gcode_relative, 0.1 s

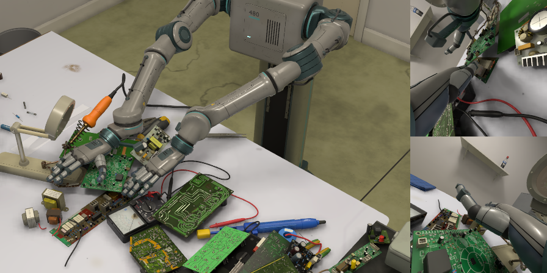R 870 -168 764, 52 -3 -85, 79 -37 49, 61, tips 104 63 58, 26 135 98, 4 143 104, -12 97 118, -33 112 90. L 749 0 727, 26 12 -96, -81 56 -15, 26, tips 55 -104 74, 27 -140 92, 5 -150 97, -17 -141 92, -40 -121 81. Camera 1814 751 2033, -66 -38 -65, -50 86 1

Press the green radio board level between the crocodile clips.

T1 G91 G1 X0.0 Y0.0 Z0.0 A0.0 B0.0 C0.0 S62.0
T1 M100 (thumb) 1.5 -1.4 -0.9
T2 G91 G1 X0.0 Y-0.1 Z0.7 A0.0 B0.0 C0.0 S26.6
